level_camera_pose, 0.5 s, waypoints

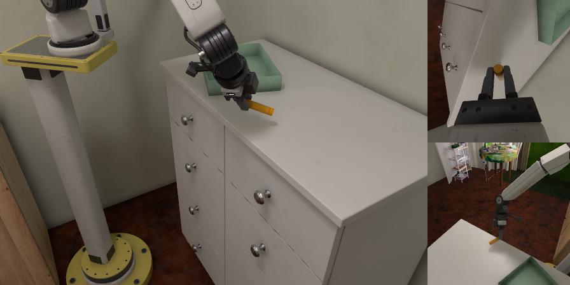R 63 372 690, 31 84 45, 27 -53 80, 17. Camera 441, -1 57 82, 100 2 0
R516593422531584545527447580017

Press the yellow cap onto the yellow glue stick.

R515596422536587535495464593000
